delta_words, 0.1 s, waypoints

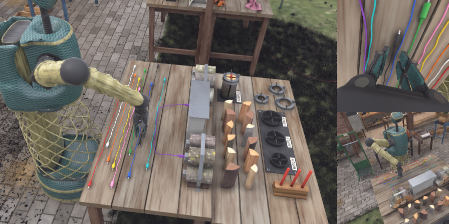R -98 1357 1293, -1 100 -2, -99 -1 11, 30. Base. Camera 1405, 3 68 74, 100 -5 0

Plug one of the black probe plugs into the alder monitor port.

R right 4 down 14 near 2 tipaway 0 close 8 B500500500
